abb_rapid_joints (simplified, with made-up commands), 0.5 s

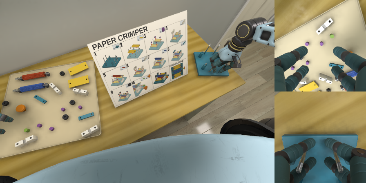R joints 100 79 -126 87 94 -65 -70, 426 -498 56, -1 0 -100, 24 97 0, 14, tips 19 -15 131, 19 15 131, -19 15 131, -19 -15 131. L joints 85 106 -84 135 -88 90 91, 304 384 194, 0 0 -100, 47 88 0, 40, tips 19 28 131, 19 -28 131, -19 -28 131, -19 28 131. Torso joints 759. Base. Head -13 63. Camera 114 -14 599, 44 -10 -89, -22 -98 0
T_ROB_R: MoveAbsJ [100.3,78.7,-125.6,86.6,93.9,-65.0,-69.6], v10, fine, tool0;
T_ROB_R: g_MoveTo 13.8;
T_ROB_R: Set_thumb [18.6,-15.2,131.0];
T_ROB_R: Set_index [18.6,14.8,131.0];
T_ROB_R: Set_middle [-18.6,14.8,131.0];
T_ROB_R: Set_ring [-18.6,-14.8,131.0];
T_ROB_L: MoveAbsJ [85.1,106.2,-84.2,135.0,-88.2,89.5,91.0], v10, fine, tool0;
T_ROB_L: g_MoveTo 40.1;
T_ROB_L: Set_thumb [18.6,28.3,131.3];
T_ROB_L: Set_index [18.6,-28.0,131.3];
T_ROB_L: Set_middle [-18.6,-28.2,130.9];
T_ROB_L: Set_ring [-18.6,27.9,131.1];
Set_torso [759.3];
Set_base [0.0,0.0,0.0];
Set_head [-12.6,63.1];

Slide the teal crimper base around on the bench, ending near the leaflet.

T_ROB_R: MoveAbsJ [96.0,84.0,-122.0,94.5,88.5,-63.9,-61.0], v80, fine, tool0;
T_ROB_R: Set_thumb [18.6,-15.4,131.1];
T_ROB_R: Set_index [18.6,14.7,131.2];
T_ROB_R: Set_middle [-18.6,14.7,131.2];
T_ROB_R: Set_ring [-18.6,-14.7,131.2];
T_ROB_L: MoveAbsJ [87.5,106.8,-86.5,135.4,-88.6,89.9,90.7], v20, fine, tool0;
T_ROB_L: g_MoveTo 40.0;
T_ROB_L: Set_thumb [18.6,28.4,131.3];
T_ROB_L: Set_index [18.6,-28.1,131.2];
T_ROB_L: Set_middle [-18.6,-28.3,130.8];
T_ROB_L: Set_ring [-18.6,28.5,130.9];
Set_torso [760.5];
Set_base [0.2,-0.1,0.1];
